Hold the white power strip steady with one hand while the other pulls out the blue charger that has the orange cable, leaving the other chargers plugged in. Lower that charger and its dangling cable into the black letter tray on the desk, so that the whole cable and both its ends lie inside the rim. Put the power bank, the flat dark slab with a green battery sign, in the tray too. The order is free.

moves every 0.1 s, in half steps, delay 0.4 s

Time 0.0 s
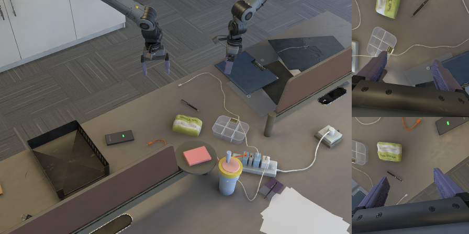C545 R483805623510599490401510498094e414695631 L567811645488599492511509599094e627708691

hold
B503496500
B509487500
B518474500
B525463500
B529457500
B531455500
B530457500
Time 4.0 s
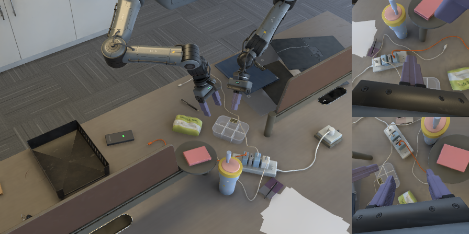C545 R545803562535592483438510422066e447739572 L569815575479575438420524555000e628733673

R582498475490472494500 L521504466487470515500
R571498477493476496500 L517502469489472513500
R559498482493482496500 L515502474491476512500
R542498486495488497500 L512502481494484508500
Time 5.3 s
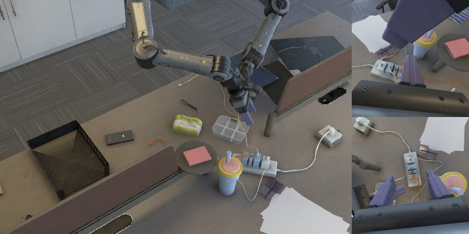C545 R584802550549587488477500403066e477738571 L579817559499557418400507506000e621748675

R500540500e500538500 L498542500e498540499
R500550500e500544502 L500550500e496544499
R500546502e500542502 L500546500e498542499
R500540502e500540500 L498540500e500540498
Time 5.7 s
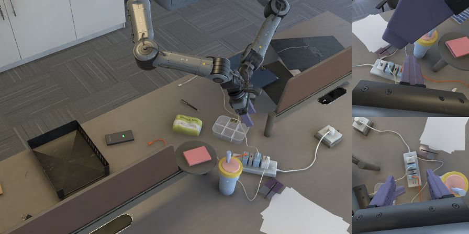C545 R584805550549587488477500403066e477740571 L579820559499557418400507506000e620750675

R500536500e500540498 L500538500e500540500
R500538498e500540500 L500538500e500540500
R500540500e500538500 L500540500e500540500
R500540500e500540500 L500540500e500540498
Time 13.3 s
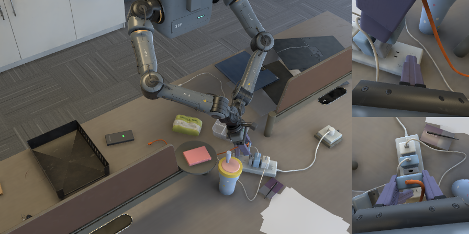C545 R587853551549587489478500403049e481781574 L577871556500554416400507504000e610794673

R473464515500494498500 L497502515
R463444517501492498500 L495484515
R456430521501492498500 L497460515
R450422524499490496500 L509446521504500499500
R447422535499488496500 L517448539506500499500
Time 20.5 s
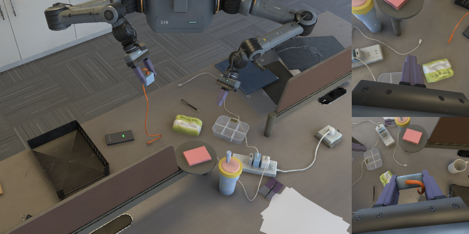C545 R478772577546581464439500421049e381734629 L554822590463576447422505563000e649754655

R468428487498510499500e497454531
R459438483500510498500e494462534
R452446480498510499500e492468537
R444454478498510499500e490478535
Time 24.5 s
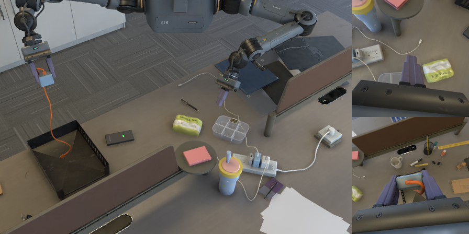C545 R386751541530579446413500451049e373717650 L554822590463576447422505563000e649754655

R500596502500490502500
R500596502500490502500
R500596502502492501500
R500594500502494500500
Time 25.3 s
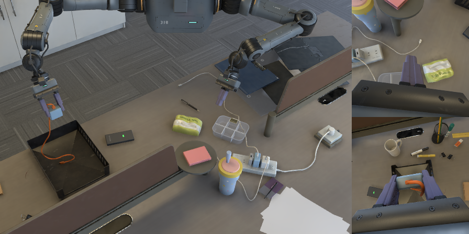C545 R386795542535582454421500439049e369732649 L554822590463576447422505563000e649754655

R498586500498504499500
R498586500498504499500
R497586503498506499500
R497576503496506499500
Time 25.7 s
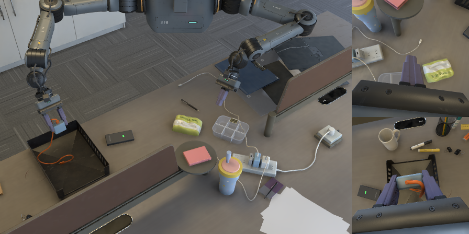C545 R386815542536581454422500438049e369738647 L554822590463576447422505563000e649754655

R498562500496504499500
R500544500
R498526500
R498512500
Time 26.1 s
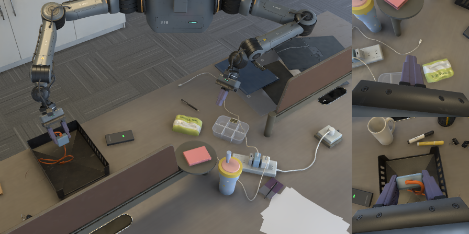C545 R386835542536580452420500440049e371745644 L554822590463576447422505563000e649754655

hold
R500500500
hold
hold
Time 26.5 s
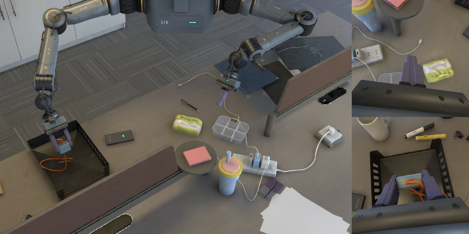C545 R385846542536579450419499441049e372750642 L554822590463576447422505563000e649754655

hold
hold
hold
hold
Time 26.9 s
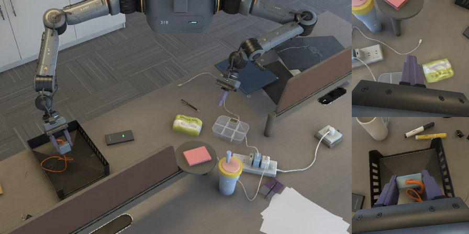C545 R385846542536579450419499442049e372750642 L554822590463576447422505563000e649754655

hold
hold
hold
hold
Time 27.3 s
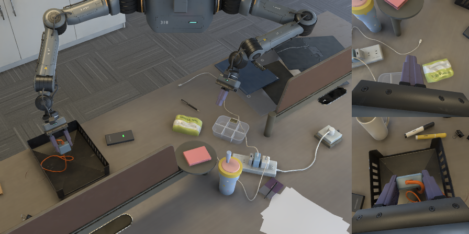C545 R385846542536579450419499442049e372750642 L554822590463576447422505563000e649754655

hold
hold
hold
hold
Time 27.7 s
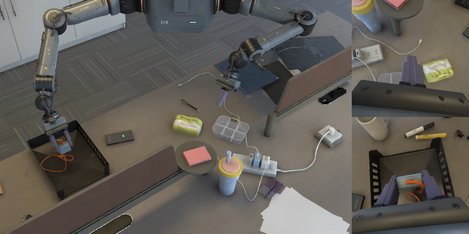C545 R385846542536579450419499442049e372750642 L554822590463576447422505563000e649754655

hold
hold
hold
hold
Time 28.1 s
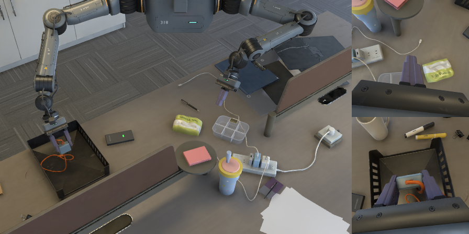C545 R385846542536579450419499442049e372750642 L554822590463576447422505563000e649754655

R503506503500500498508
R506516509497502497500
R514528515493502496500
R519538520490500494500
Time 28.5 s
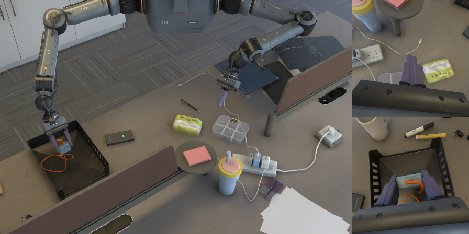C545 R385846542536579450419499442049e372750642 L554822590463576447422505563000e649754655

R520546524490500492500
R522548526490500492500
R522550526490500492500
R522550526488500493500
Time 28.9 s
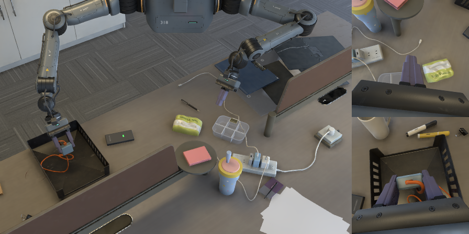C545 R388851545537576447419500442049e371752644 L554822590463576447422505563000e649754655

R520546526490500492500
R516542525492500494500
R505534521493500496500
R496528519
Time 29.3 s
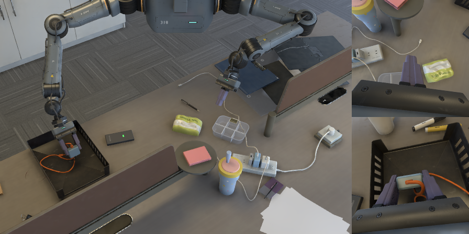C545 R392862550542570442419500442050e371758646 L554822590463576447422505563000e649754655

R492522518
R490522517
R491524516
R493522516
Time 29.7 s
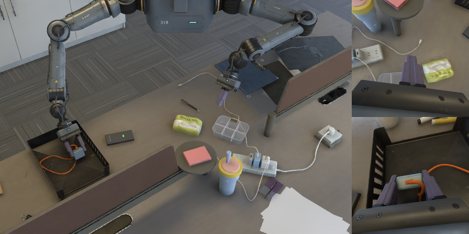C545 R395871556545564438419500442050e372765647 L554822590463576447422505563000e649754655

R494518512
R497514507502500501520
hold
hold
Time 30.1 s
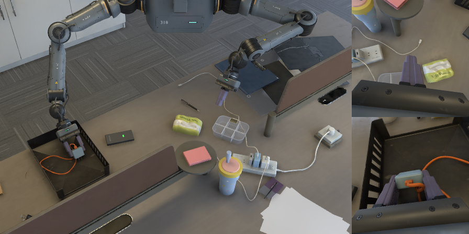C545 R393874559545563437419500442050e373767648 L553822590463576447422505563000e649754655

hold
hold
hold
hold
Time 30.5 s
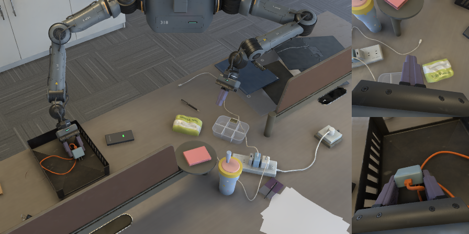C545 R392876560545564437418500442060e373769648 L554822590463576447422505563000e649754655

hold
R500488500502500500500
R499474502505500503500
R495454503508500506500
R495438503510502508524
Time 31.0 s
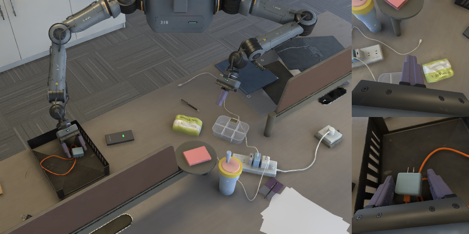C545 R392876560545564438419500442070e373769648 L554822590463576447422505563000e649754655

R499434506512506507500
R506438509513510505500
R511454510511518504500
R514474509508526500500
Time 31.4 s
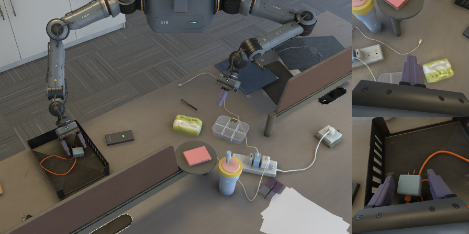C545 R392870560543567440418500442070e370763650 L554822590463576447422505563000e649754655

R521488510506532499500
R521498512506534499500
R521500512506536499500
R521500512506536499500
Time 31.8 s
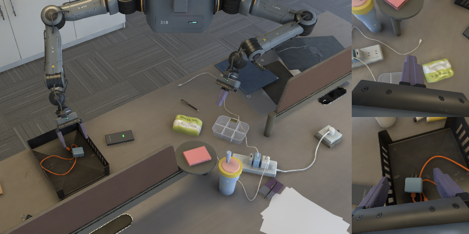C545 R393857562534574442414501450094e366753658 L554822590463576447422505563000e649754655

R521500512505536497500
R522500513505536497500
R522500513504534499500e504498483
R522500513504534499500
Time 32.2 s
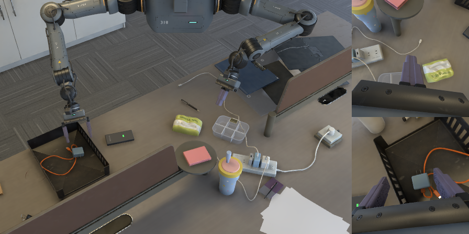C545 R397856565519577439403504474094e365752661 L554822590463576447422505563000e649754655

R521498512506536499500
R522500515506536499500
R522500513506536499500
R522502515506536499500
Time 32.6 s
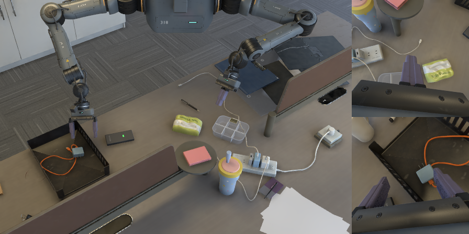C545 R402856568504579439400506502094e365752659 L554822590463576447422505563000e649754655

R522500515506536499500
R522500515505536497500
R522500515505536497500
R523502517506536499500
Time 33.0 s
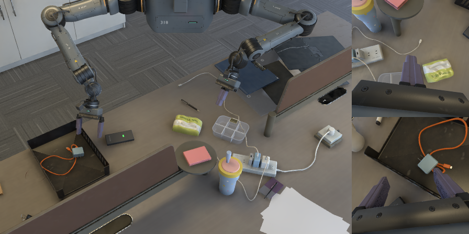C545 R407855571488581443405507529094e367753653 L554822590463576447422505563000e649754655

R524500515506536499500
R524500515508536498500
R523500517508538498500e549512435
R523500519506538499500e553500434
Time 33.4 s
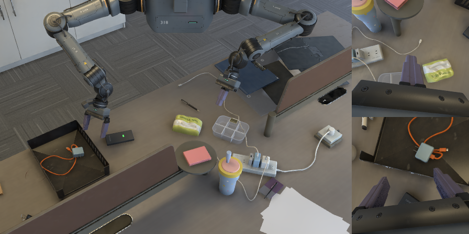C545 R412855574475584451416507554094e372756643 L554822590463576447422505563000e649754655

R523500519506536499500e555492438
R524500517506536499500e556484440
R527504518506536499500e557482444
R529508520506532499500e560476447
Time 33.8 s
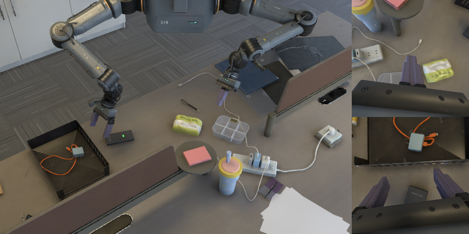C545 R417855578465586464434505575094e382760630 L554822590463576447422505563000e649754655

R536516524506526499500e560478451
R543526525504518499500e562490457
R547540526502510500500e569498459
R547548526e568508466
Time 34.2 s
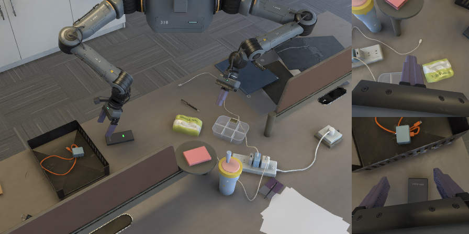C545 R422855582458588477457503590094e393757617 L554822590463576447422505563000e649754655

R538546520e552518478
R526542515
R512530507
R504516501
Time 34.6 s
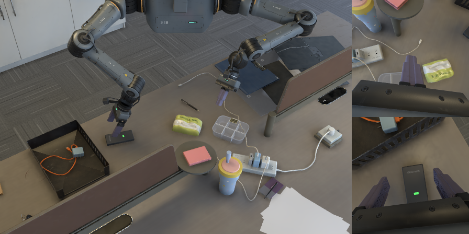C545 R430860587455588486470500595094e408754607 L554822590463576447422505563000e649754655

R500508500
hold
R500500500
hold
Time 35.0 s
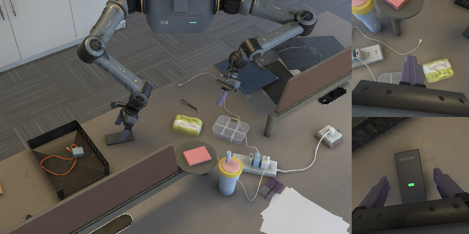C545 R438870591455588486471500596094e416759604 L554822590463576447422505563000e649754655

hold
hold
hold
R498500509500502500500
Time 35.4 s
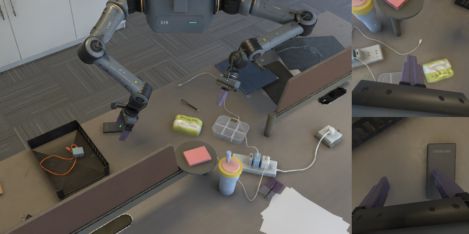C545 R438871591455588486471500596094e416759604 L554822590463576447422505563000e649754655

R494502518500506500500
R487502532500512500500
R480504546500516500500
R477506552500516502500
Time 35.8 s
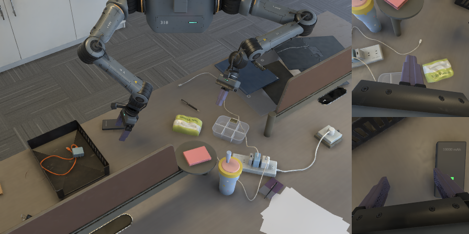C545 R438871591455588486471500596094e416759604 L554822590463576447422505563000e649754655

R479508552500516502500
R485512540500514500500
R488518527500510500500
R495524513
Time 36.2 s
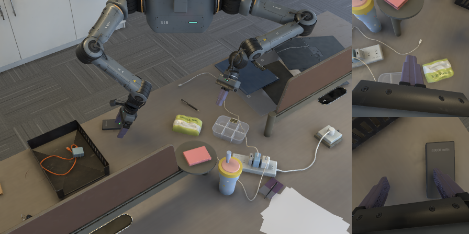C545 R435872597455588490479500598094e414761605 L554822590463576447422505563000e649754655

R499524502
R500520500
R500522500
R500522500
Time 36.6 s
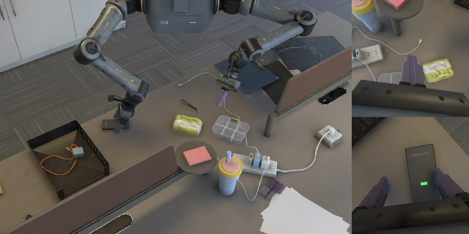C545 R431875607453588494489500599094e411764607 L554822590463576447422505563000e649754655

hold
hold
R500512500
R500502500e496494501
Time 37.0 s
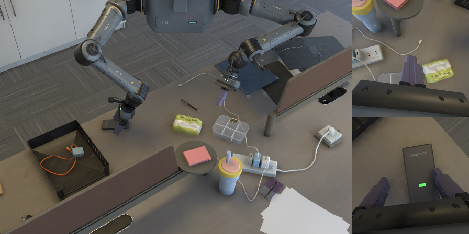C545 R431876607452588497489497599094e412765607 L553822590463576447422505563000e649754655

R500486502e494484499
R499472504e490482500
R494476512496502499500e492482500
R492492520e496488499
